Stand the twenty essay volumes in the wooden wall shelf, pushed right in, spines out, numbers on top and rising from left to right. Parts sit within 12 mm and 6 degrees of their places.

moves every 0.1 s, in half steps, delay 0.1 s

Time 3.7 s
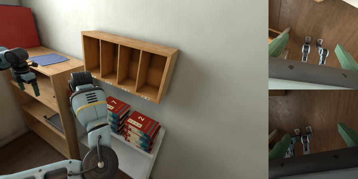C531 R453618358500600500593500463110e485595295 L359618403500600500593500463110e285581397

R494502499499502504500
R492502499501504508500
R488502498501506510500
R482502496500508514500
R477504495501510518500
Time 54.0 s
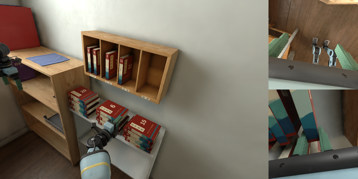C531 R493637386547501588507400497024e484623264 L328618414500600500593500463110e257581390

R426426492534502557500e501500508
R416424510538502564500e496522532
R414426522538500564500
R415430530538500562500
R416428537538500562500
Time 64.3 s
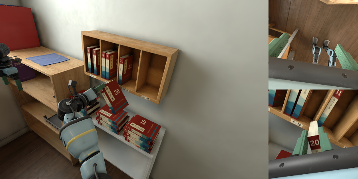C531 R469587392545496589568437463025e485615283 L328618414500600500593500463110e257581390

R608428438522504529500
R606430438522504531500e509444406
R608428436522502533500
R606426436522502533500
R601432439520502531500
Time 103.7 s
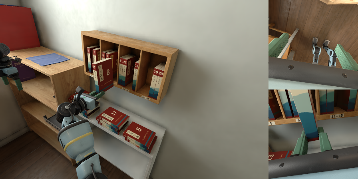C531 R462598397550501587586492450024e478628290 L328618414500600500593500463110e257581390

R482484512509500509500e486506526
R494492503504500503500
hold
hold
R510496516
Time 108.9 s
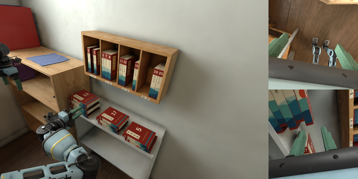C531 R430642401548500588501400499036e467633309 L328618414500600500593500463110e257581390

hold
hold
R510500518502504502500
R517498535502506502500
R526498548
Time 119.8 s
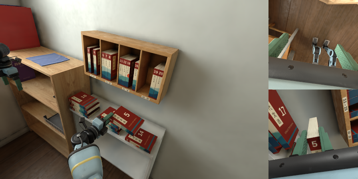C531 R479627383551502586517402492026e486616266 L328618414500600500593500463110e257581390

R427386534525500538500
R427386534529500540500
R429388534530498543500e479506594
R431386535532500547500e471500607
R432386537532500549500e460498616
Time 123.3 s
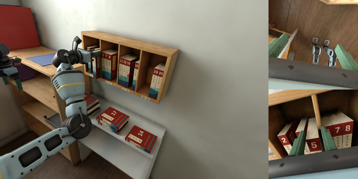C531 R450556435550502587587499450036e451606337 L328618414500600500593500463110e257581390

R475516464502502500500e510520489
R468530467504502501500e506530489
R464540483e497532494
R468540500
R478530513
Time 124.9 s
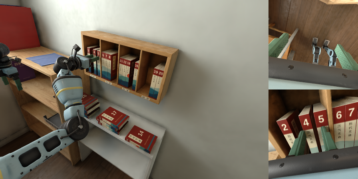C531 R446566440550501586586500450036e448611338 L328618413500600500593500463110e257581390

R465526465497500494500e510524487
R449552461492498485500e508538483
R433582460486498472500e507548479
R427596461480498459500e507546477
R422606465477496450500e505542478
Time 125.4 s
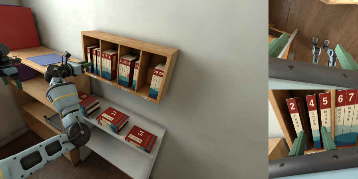C531 R436576431550500587586487451036e450619334 L328618413500600500593500463110e257581390

R422608469475496448500e502536482
R423612473473496446500e496530487
R425610475471496445500e491526493
R426614478470496443500e484524498
R426616482470496441500e477522503
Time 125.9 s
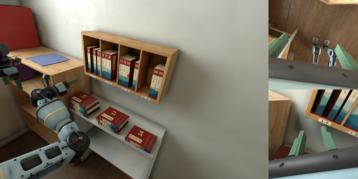C531 R415605423546498589569438463036e450628330 L328618414500600500593500463110e257581390

R429614488470496439500e473518508
R432618495468496439500e466518511
R441616506470496441500e460514515
R449608515472496444500e457512516
R464584515476496456500e464508513
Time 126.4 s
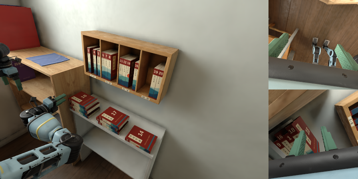C531 R397636420541499591524404488036e442633332 L328617414500600500593500463110e257581390

R476554511484498471500e477504509
R489526507492498487500
hold
hold
hold
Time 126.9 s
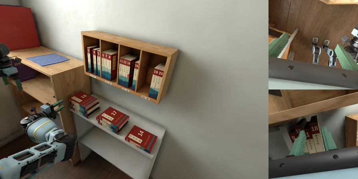C531 R391649423539500592500400500036e436634334 L328618414500600500593500463110e257581390

R508498517500494500500
R517496535500488502500
R523496550
R522498558
R517498555
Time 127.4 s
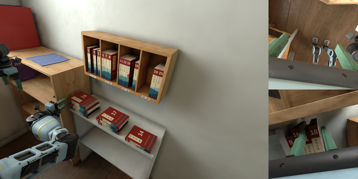C531 R394649429534501594501400501036e438632334 L328618413500600500593500463110e257581390

R516500545e488484514
R512500532
R505500519500498500464
hold
hold
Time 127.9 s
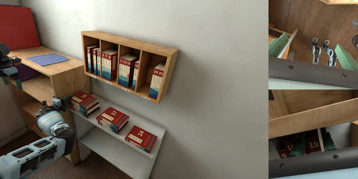C531 R398649440534501594501400501027e435630337 L328618414500600500593500463110e257581390

hold
hold
hold
R497488495
R495472489
R498442486507502509500
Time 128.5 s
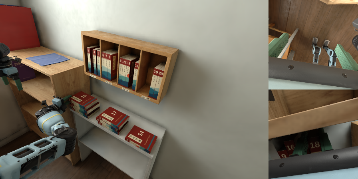C531 R397648439533502594502400501025e435630337 L328618414500600500593500463110e257581390

R509416481512502518500
R535402469516502529500e553478483
R565398453522502533500e575478468
R585400443523502536500e585480455
R591408440522504533500e584484445
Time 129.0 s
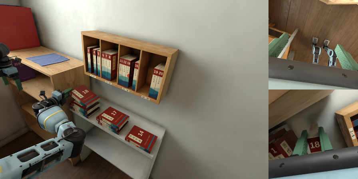C531 R409623429536498593531406486025e451624331 L328618414500600500593500463110e257581390

R595412439520504533500e581484439
R598418437520502533500e578482434
R602418438520502531500e575480428
R604420438520504531500e569478425
R604422438518504531500e561476422
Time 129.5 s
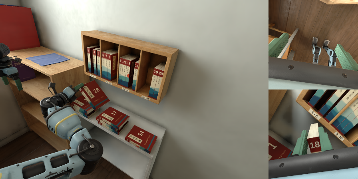C531 R433603414539495592556422472025e468621317 L328618414500600500593500463110e257581390

R604424438518502529500e558472415
R604426438518502529500e553468412
R603428440518504529500e544468413
R605428440516504529500e539464411
R608428438516504529500e533460406
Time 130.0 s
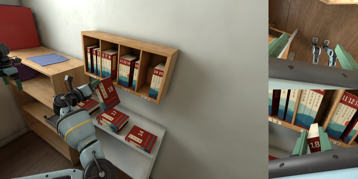C531 R461583398543494590576448460025e482613294 L328618414500600500593500463110e257581390

R606430436518504529500e525460407
R606430438518504527500e516460411
R608432438516504527500e513460409
R608432438516504529500
R604434438516504529500
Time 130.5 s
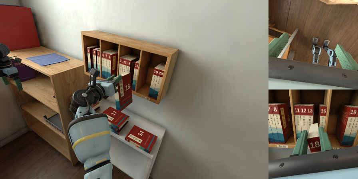C531 R490566381547494588585478453025e489602269 L328618414500600500593500463110e257581390

R597436441517502525500
R577452454514502518500
R551468471508502513500
R524484487505502507500
hold
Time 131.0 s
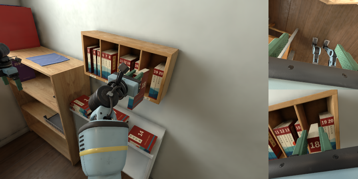C531 R510553369550494586587500450025e488595255 L328618414500600500593500463110e257581390

R500498500
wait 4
R498498502
hold
hold
hold
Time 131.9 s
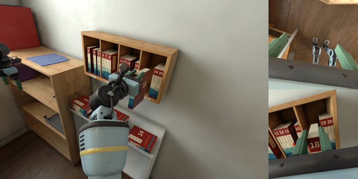C531 R510553370550494586586500450025e488595255 L328618414500600500593500463110e257581390

R500494498509500495500
R500492500518500490500
R506496513
R518498533
R531500555
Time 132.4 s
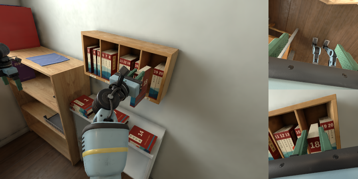C531 R511553371550485585586500450025e488596255 L328618413500600500593500463110e257581391

R539502570e503518577
R543504571502500498500e500512575
R542502562
R536502545
R530500528
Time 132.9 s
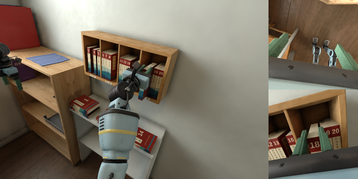C531 R522554389550485586586500450025e489601274 L328618414500600500593500463110e257581390

R519500511500500498500
R510506501498500500515
R504504499500500500511
hold
hold
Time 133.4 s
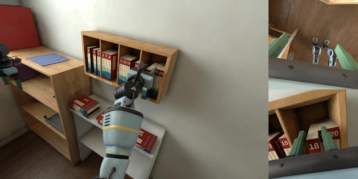C531 R525555391549485586587500450036e488601278 L328618413500600500593500463110e257581390

R498504498
R486512482494500503500
R474522466487500508500
R466534469482500512500
R462546483482500512500
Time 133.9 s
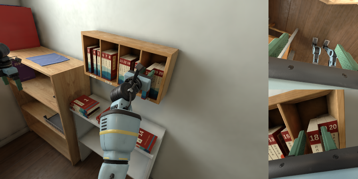C531 R522558386550492586586500450036e489600273 L328618413500600500593500463110e257581390

R467544501489500509500
R480532513
R498516528
R515504536
R524500542
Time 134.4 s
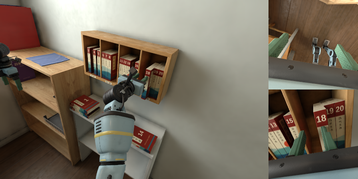C531 R517566389550501587587501450036e489601272 L328618413500600500593500463110e257581390

R525500540
R518500531
R511500520
R505500509
hold
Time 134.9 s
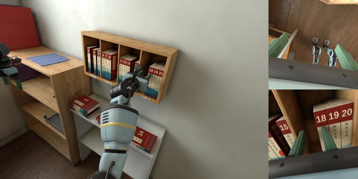C531 R521566397550501587587501450036e487602282 L328618413500600500593500463110e257581390

R502500502
hold
R500500500
R493500489e504490484
R483504475498500498500e506492469
R471528462495500493500
R462560456490500484500
R456588455484500471500
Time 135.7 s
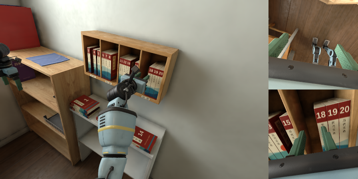C531 R518569392550501586586498450036e488602276 L328618414500600500593500463110e257581391

R449606459475500460500
R447616460472500454500
R449618463471500449500
R450620465469498447500
R452622467467498445500
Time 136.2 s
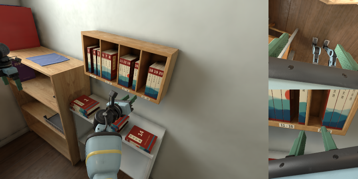C531 R505596381551501586578457454036e488604258 L328618414500600500593500463110e257581390

R454622471467500445500
R455622474468500443500e496518499
R456626480466500441500e495532509
R461622487466500441500e494546517
R466626495466500443500
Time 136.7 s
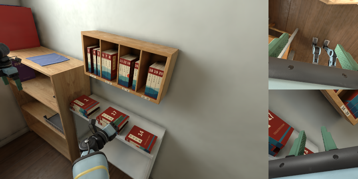C531 R493628373550500586543413475036e487609254 L328618413500600500593500463110e257581390

R473612502469500447500
R481586505475500460500
R489556505484500473500
R495526503492500487500
hold
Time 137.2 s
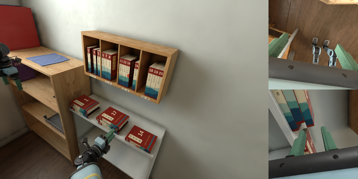C531 R486654373550501586502400500036e484622260 L328618414500600500593500463110e257581390

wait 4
R502500500
hold
hold
hold
R510500516
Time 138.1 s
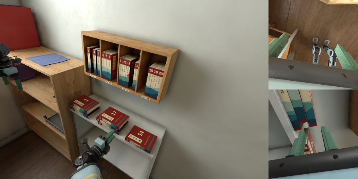C531 R486655373550501586501400501036e484622260 L328618414500600500593500463110e257581390

R520500531
R528498546
R529498553
R528498548e497508538
R525500540
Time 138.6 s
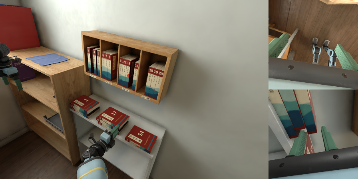C531 R492655384550501586501400501036e483625266 L328618414500600500593500463110e257581390

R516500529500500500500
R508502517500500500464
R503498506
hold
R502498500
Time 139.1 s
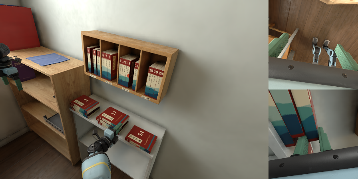C531 R495655389550501586501400501023e482627271 L328618414500600500593500463110e257581390

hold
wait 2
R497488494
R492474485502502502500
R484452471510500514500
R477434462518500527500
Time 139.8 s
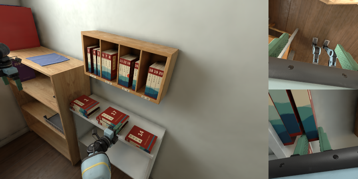C531 R495653388551502586501400501024e483625270 L328618414500600500593500463110e257581390

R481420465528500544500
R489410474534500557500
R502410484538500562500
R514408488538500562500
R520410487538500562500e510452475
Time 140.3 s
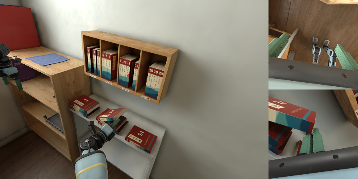C531 R492632380551501586541412477000e486616260 L328618414500600500593500463110e257581390

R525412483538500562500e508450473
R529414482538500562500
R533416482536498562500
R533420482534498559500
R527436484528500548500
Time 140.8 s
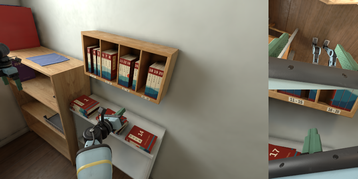C531 R499609376550500586580461454000e487604253 L328618414500600500593500463110e257581390

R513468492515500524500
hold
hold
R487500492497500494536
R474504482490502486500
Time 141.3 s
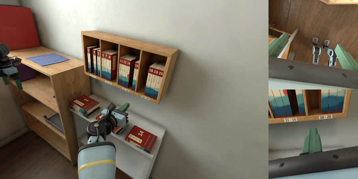C531 R502600374550500587586485450000e487600250 L328618414500600500593500463110e257581390

R461526476478504471500
R453550475468504455500
R451572477463506444500
R454588479462506442500
R456598484462506442500
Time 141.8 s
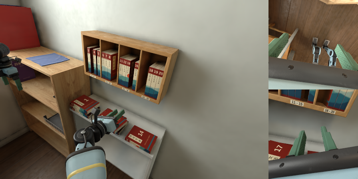C531 R492610368553503585574449455036e487600248 L328618413500600500593500463110e257581390

R457604488460506442500
R459608492460506442500
R462608495462506442500e489570539
R468608500461506444500
R473600506465506449500
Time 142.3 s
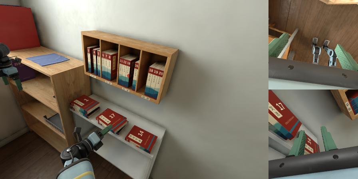C531 R480637364559503581532407480036e485616256 L328618414500600500593500463110e257581390

R481578507473506462500
R489552507481504475500
R495524503490502486500
hold
hold
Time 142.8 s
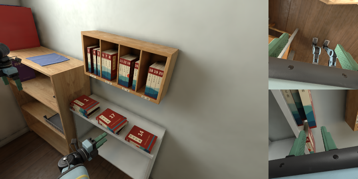C531 R476655366563501578500400501036e481629262 L328618414500600500593500463110e257581390

hold
R514500516502498502500
R528500532502496502500
R538500546
R541500552e502500529
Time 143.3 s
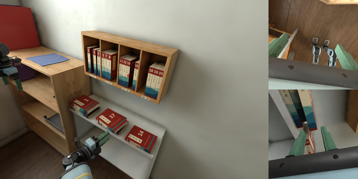C531 R480655370562501579501400500036e481628263 L328618413500600500593500463110e257581390

R539498550
R532498543
R522500529
R514500516500500500464
hold
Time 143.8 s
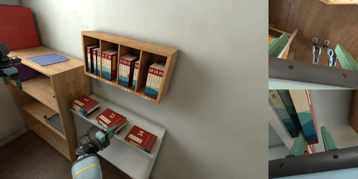C531 R488655381562501579501400500036e481629270 L328618414500600500593500463110e257581391

hold
R500498500
hold
hold
hold
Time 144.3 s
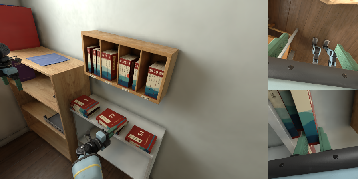C531 R489655382561501579501400501023e481629270 L328618414500600500593500463110e257581391

R500498500
R500496500
R497488494
R494474487504500503500
R490452482512498516500
R493430479522498529500
R503412480532498545500
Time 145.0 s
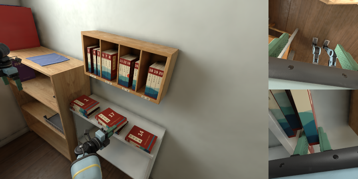C531 R487650379561502579505400499023e482627268 L328618414500600500593500463110e257581391

R513406482539496554500
R521404483542496558500e515440462
R525408483542496558500e513436461
R529408484542496558500
R529410484542494560500
